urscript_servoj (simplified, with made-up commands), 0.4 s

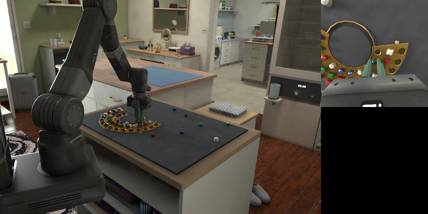R joints -48 47 91 0 42 4, 433 314 32, 0 0 -100, 69 -72 0, 14. Torso joints 504. Base. Camera 40 -846 533, 38 86 -33, 92 -39 2
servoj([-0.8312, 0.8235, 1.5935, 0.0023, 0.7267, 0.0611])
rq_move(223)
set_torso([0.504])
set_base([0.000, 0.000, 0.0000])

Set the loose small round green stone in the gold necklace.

servoj([-0.8308, 0.8434, 1.5943, 0.0033, 0.7060, 0.0600])
rq_move(255)
